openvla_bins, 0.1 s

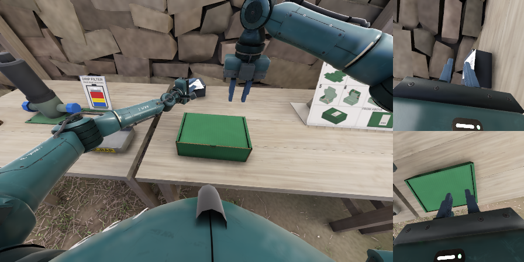R 133 -110 429, 0 70 71, 99 8 -8, 31. L -15 -244 672, 53 -60 60, -1 71 71, 26. Base. Head 4 45. Camera 1206, 0 -70 -71

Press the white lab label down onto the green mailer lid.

128 128 128 128 128 128 71 127 134 135 128 128 128 61 128 128 128 128 128
